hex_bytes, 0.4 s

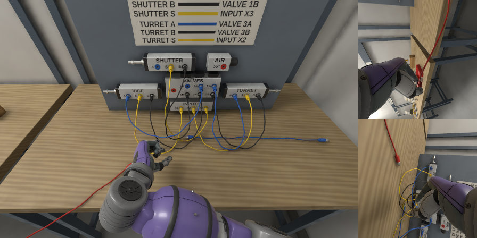R -43 427 276, 65 56 52, -62 -1 78, 10, tips 15 29 124, 15 64 125, 6 44 74, -10 40 66. L -560 398 -13, -83 56 -2, 4 1 -100, 2, tips 15 -35 124, 16 -58 126, 6 -45 64, -10 -43 57. Base. Head 0 45. Camera 527, 0 70 71, 100 0 0

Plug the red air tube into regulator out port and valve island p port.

A06AEC58B742803791E76800800800800800800800800800800800800800800800800800800FE9800800800800800800800800800800800800800800800800800
